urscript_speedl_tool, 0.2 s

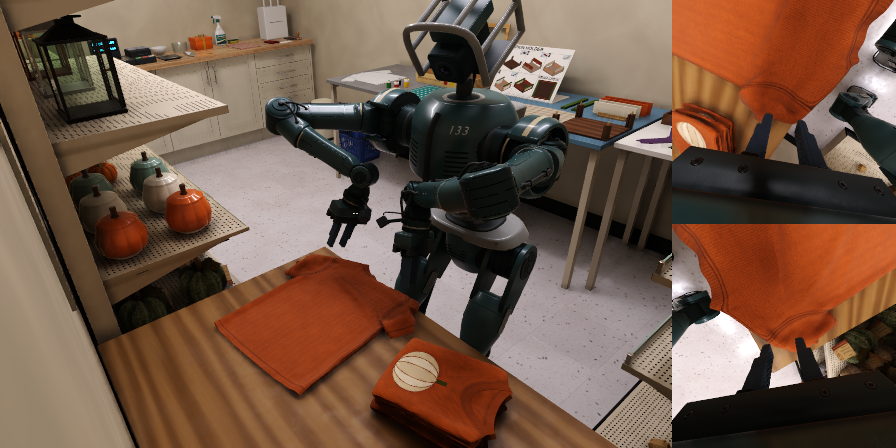R -35 675 1106, -39 92 -6, -78 -37 -50, 32. L 138 674 910, -14 93 -34, 61 35 71, 32. Base. Camera 1551, -3 49 87, 100 6 0

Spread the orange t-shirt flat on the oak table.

speedl(in_tool([0.015, 0.041, -0.057, 0.40, 0.27, 0.49]), a=5) # right
rq_move(175) # right
speedl(in_tool([-0.038, -0.067, -0.040, -0.42, 0.18, -0.39]), a=5) # left
rq_move(174) # left
set_base([0.000, 0.000, 0.00])
